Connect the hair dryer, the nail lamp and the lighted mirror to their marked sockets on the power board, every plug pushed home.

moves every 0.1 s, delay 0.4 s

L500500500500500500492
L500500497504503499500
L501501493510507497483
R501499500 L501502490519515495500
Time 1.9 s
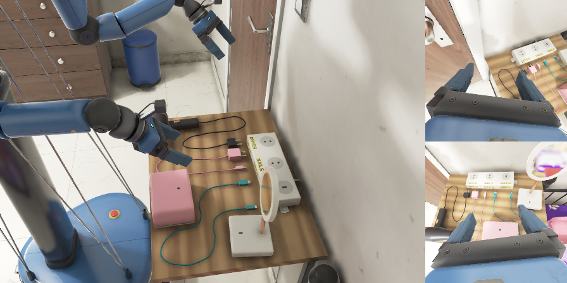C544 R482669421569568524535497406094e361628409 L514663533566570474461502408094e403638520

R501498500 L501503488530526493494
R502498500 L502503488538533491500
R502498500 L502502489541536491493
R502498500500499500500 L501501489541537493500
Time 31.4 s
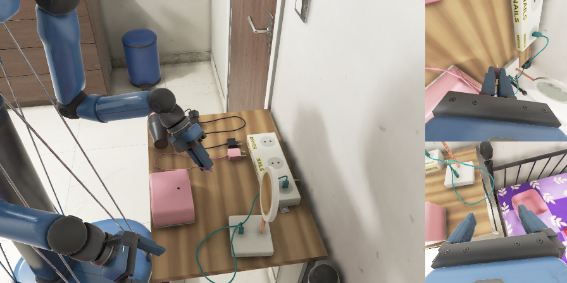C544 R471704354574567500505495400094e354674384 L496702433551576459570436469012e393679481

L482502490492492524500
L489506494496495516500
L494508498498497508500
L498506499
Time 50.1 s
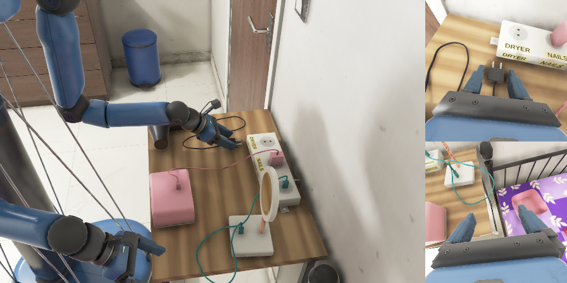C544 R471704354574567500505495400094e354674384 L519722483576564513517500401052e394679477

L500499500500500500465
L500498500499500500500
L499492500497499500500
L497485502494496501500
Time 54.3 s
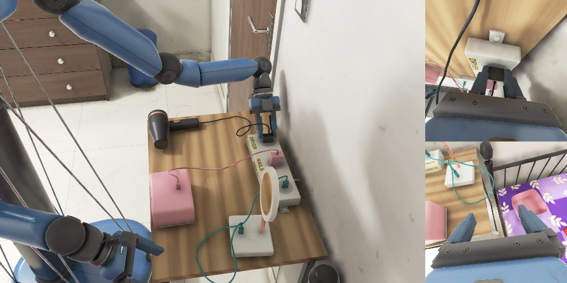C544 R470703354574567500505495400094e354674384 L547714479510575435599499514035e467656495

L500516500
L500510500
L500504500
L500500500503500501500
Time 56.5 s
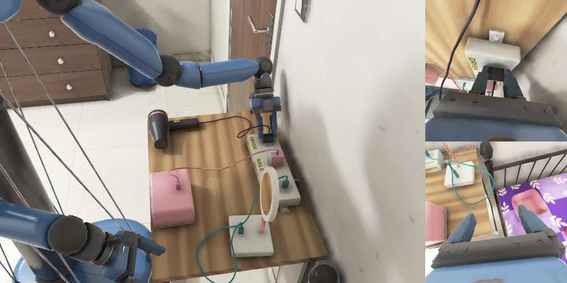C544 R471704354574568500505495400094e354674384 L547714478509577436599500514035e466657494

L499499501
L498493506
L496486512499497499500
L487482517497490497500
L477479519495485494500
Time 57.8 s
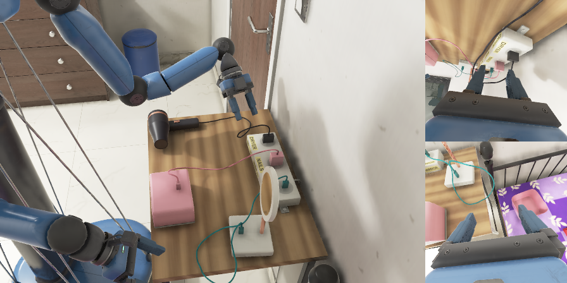C544 R471703354574567500505495400094e354674384 L528693482534569436591495542047e439674490

L480483491497496499500
L488490494
L494496497499500500500
L498499499
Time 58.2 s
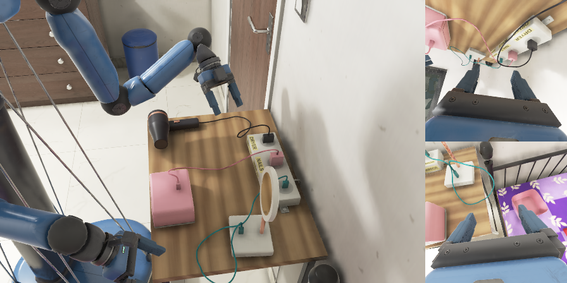C544 R471704354574567500505495400094e354674383 L513680474540566437585499552069e426678484

hold
hold
hold
hold
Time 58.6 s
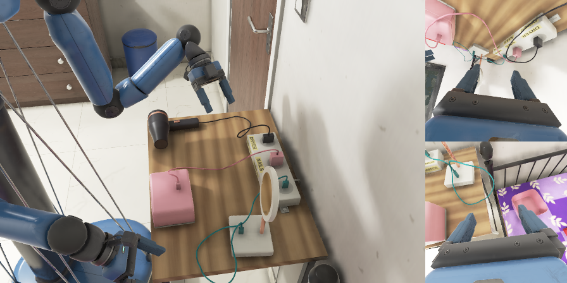C544 R471704354574567500505495400094e354674384 L508676471542565436584499555069e420679482

hold
hold
hold
hold
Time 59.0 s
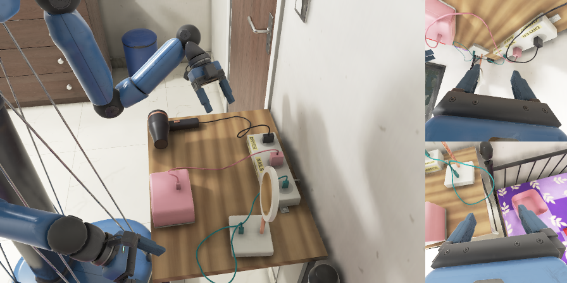C544 R471704354574567500505495400094e354674384 L508676471542565436584500555069e421679482

hold
hold
hold
hold
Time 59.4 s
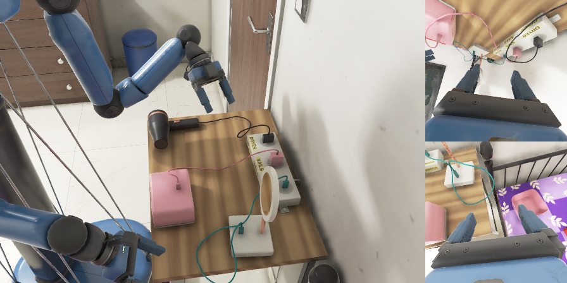C544 R471704354574567500505495400094e354674384 L508676471542565436584500554069e421679482

done
